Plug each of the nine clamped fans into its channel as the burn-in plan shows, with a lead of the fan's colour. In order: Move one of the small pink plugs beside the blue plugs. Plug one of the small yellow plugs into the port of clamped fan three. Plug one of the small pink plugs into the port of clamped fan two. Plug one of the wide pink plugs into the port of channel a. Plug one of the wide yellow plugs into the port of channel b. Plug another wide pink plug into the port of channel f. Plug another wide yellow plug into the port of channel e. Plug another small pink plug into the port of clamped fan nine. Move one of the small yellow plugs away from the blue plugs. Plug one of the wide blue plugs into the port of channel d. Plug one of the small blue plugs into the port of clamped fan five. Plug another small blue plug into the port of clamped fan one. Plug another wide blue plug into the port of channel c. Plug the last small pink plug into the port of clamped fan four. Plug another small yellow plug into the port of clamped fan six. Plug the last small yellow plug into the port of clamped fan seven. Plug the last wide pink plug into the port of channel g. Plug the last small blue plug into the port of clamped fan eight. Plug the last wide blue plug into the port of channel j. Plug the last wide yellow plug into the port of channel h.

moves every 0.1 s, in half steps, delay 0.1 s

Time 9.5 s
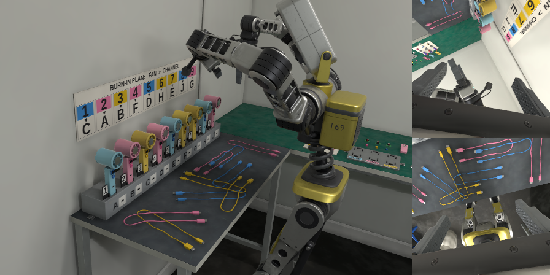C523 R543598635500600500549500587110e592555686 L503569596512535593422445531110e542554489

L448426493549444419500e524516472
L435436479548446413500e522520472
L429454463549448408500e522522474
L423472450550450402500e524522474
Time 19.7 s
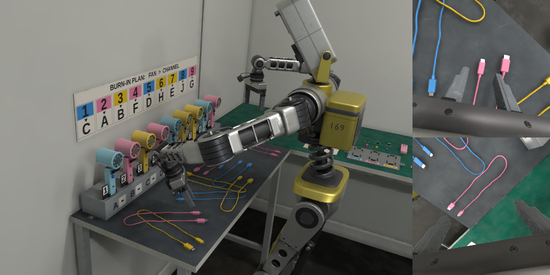C523 R566649710500600500454500589110e638597710 L497691553547588502504500400039e511613500

L508516501502500487500
L514528500501500480500
L518534499500502476500
L516532499500502478500
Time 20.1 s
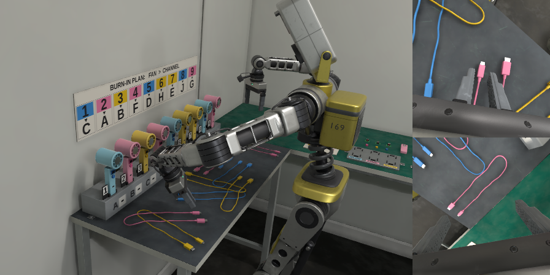C523 R566649710500600500454500589110e638597710 L499696553557582502504500400023e509618504

L512528498501500484500
L508526499
L504522501500500498500
L502512500
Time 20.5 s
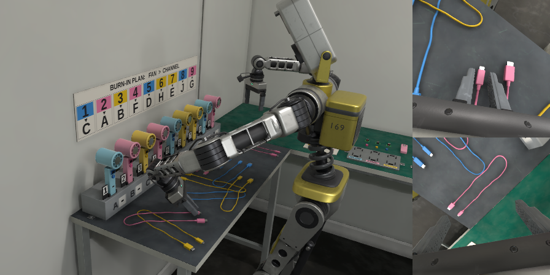C523 R566649710500600500454500589110e638597710 L501701553565576503504500400023e509621508

L502514500500500502477
hold
hold
hold
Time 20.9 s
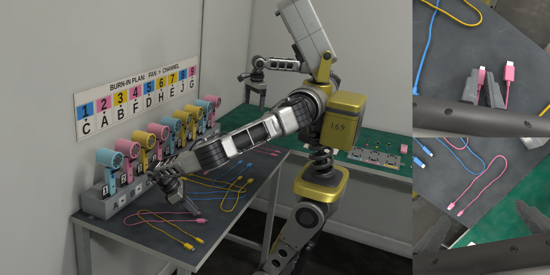C523 R566649710500600500454500589110e638597710 L501701552566575503504500400011e508622508

hold
hold
L498502500500500500500
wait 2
R500498500
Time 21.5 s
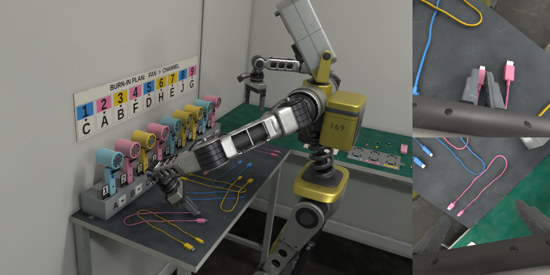C523 R566649710500600500454500589110e638597711 L501701552566575502504500400011e508622508

L500500500500500500500
hold
hold
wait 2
L500500500500500500511
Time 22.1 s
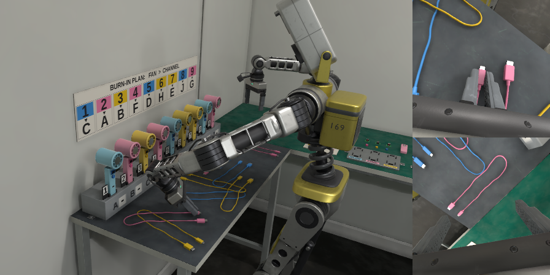C523 R566649710500600500454500589110e638597710 L501701552566575502504500400011e508622508

hold
hold
hold
L498492500500500502500
L496478499501500504500
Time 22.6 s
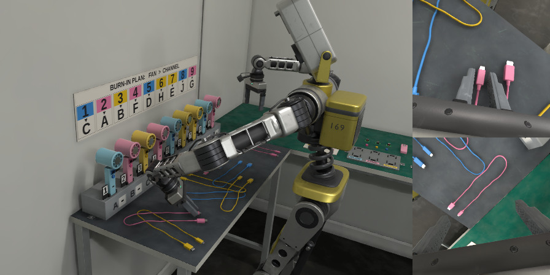C523 R566649710500600500454500589110e638597711 L501701552566575502504500400022e508621508

L494466499500500510520
L490460500499500518500
L488460500500500522500
L490468500499500518500
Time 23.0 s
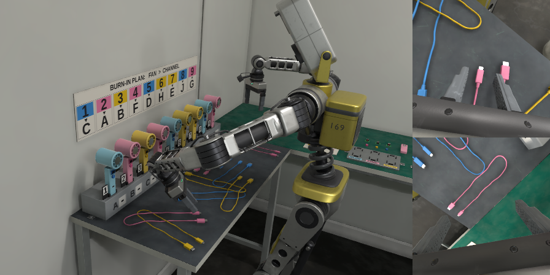C523 R566649710500600500454500589110e638597710 L500694552560580502504500400042e510617503

L494480499500500512500
hold
hold
hold
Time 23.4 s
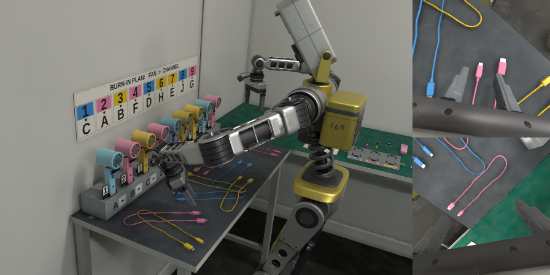C523 R566649710500600500454500589110e638597711 L498689552551586502504501400042e511614499

hold
L504514501499500492480
L511530502499500484500
L514540502501500480500
L514542500501500480500
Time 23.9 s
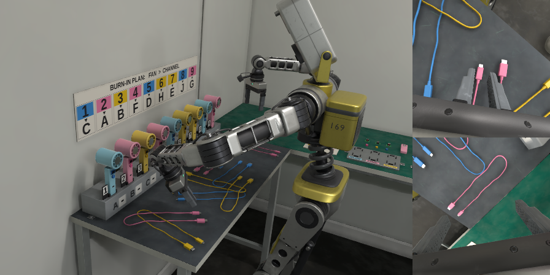C523 R566649710500600500454500589110e638597710 L499693552556583502504500400022e510616502

L510538500500500486500
L506530501
L502518500
hold
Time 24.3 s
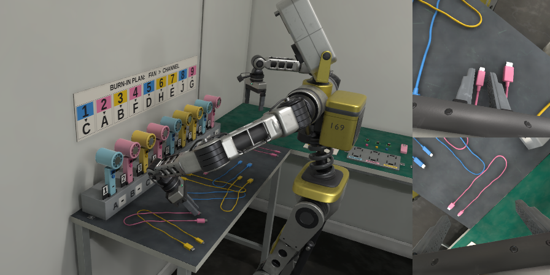C523 R566649710500600500454500589110e638597710 L501701553565576502504500400022e509622507

hold
L500504498500500500478
hold
hold
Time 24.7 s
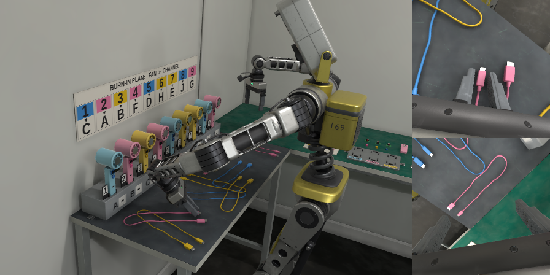C523 R566649710500600500454500589110e638597710 L501701552565576502504500400011e509622507

hold
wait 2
L498486500
L494468501500498500500
L488458500500490500500e500476486
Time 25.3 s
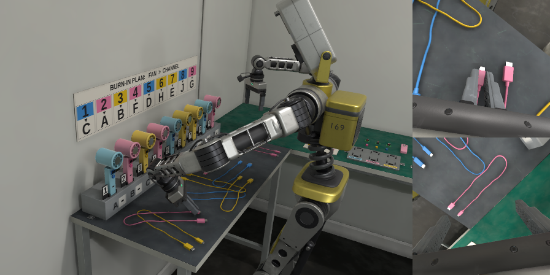C523 R566649710500600500454500589110e638597710 L501698552565576503504500400011e509621506

L484460503500480500500e501476484
L476472504500464500500
L468482505500448500500
L465486506500440500500
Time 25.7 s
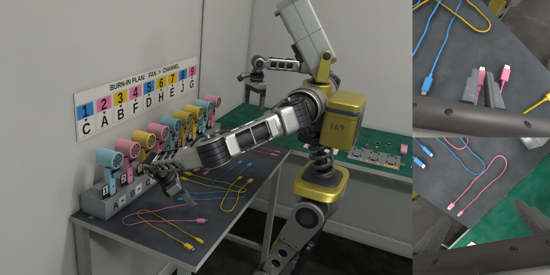C523 R566649710500600500454500589110e638597710 L496691553562576519530499405011e511617501

L463486506500438500500
L461486507500436502500
L461486507500434502500
L461484509500434500500
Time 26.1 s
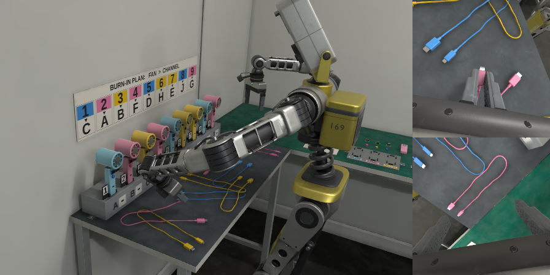C523 R566649710500600500454500589110e638597710 L487688555545577546572500431011e516614493

L463486508500436500500
L461486507498436502500
L461484507498436500500
L461484507500436500500
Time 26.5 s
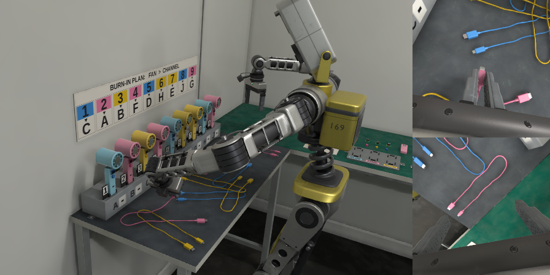C523 R566649710500600500454500589110e638597710 L478685557517577561596499474011e522610486

L461486507500436502500
L463486506498436500500
L463486506498436500500
L465486508500442500500
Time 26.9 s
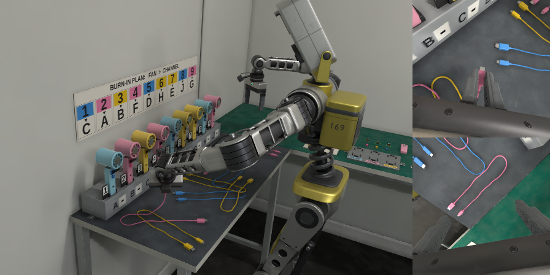C523 R566649710500600500454500589110e638597710 L470682558486578561597500523011e526606482

L471488507500448500500
L472490505500452500500
L472488505500452500500
L473488507500452498500e487498508
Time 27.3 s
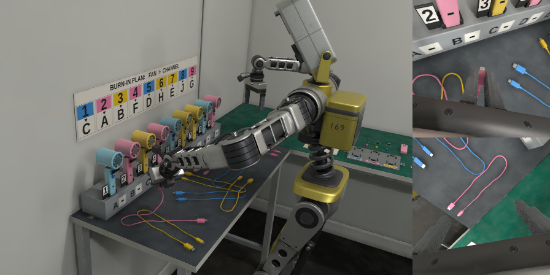C523 R566649710500600500454500589110e638597710 L464679560464578551582500557011e526606482

L471488507500450498500
L465488506500446500500
L461490507500448500500
L458490513500462502500
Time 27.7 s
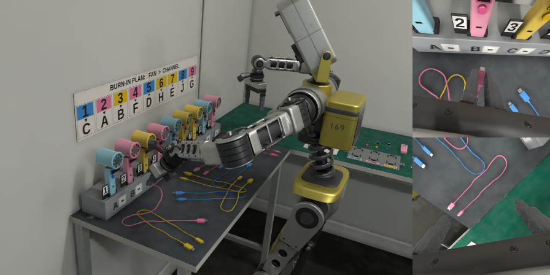C523 R566649710500600500454500589110e638597711 L456677561448579534555500584011e521608486

L460494517500478500500
L462498517500490500500
L472500513
L487500506
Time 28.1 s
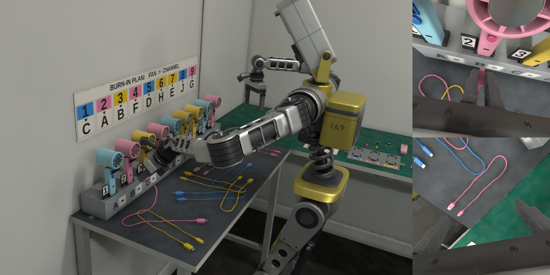C523 R566649710500600500454500589110e638597710 L448676565445578528546500589011e516610492

hold
hold
hold
L497492505
L491484510502500502500
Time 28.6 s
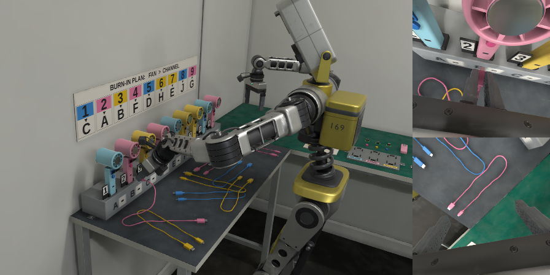C523 R566649710500600500454500589110e638597710 L448676565445578528546500589011e516610492

L490488510
L491498506
L490502504
L489502504
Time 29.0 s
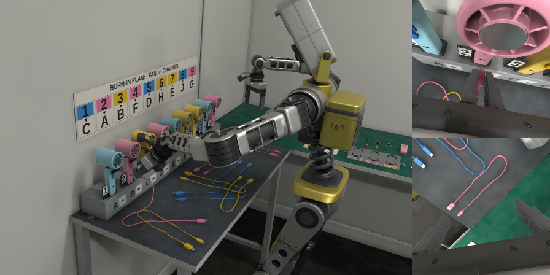C523 R566649710500600500454500589110e638597710 L446674567444578529546500589011e515611493

L489502506
L489500506
L489498506
L489498506
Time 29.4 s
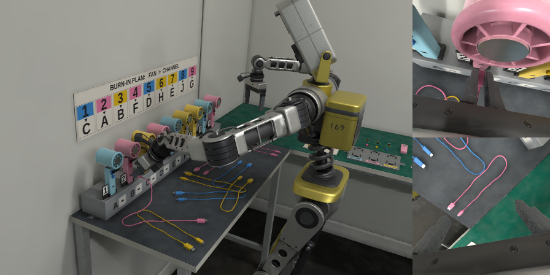C523 R566649710500600500454500589110e638597710 L443674568444578529546500589011e513611495

L491500506
L490500504
L490500504
hold
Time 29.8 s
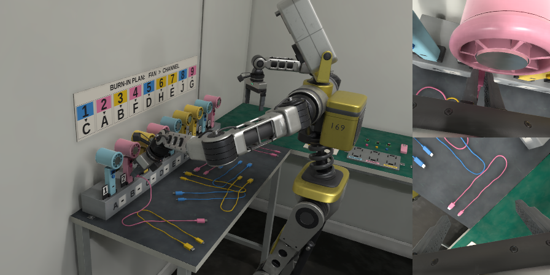C523 R566649710500600500454500589110e638597710 L443674568445578529546500589011e513611496

L496500501
L504500497
L508500497
L508502497
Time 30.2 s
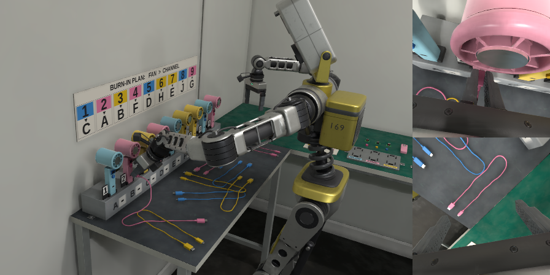C523 R566649710500600500454500589110e638597710 L443674568444578529546500589011e513611495

L504502497
hold
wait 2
L494498503
L489498506
